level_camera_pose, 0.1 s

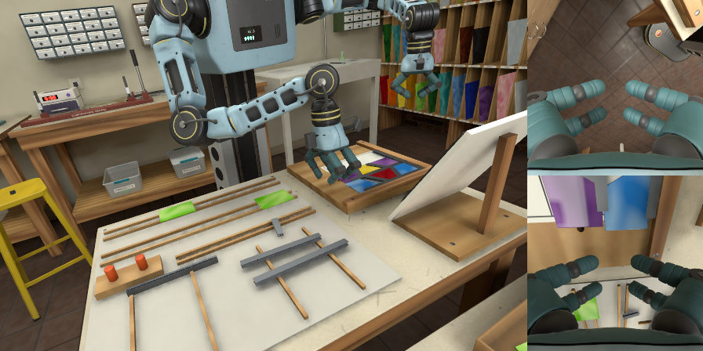R 117 315 581, 5 99 -10, 40 -11 -91, 32, tips 19 -24 110, 19 24 110, -19 24 110, -19 -24 110. L 427 231 883, 0 100 0, -94 0 35, 20, tips 19 18 109, 19 -18 109, -19 -18 109, -19 18 109. Base. Camera 1211, -6 43 90, 99 13 0
R529579395505599490540489409032t500500500i500500500m500500500r500500500 L607558471500600500406500535020t500500500i500500500m500500500r500500500 B500500500

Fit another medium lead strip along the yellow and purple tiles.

R516578377503600494538493408023t500504498i500496497m500496497r500504497
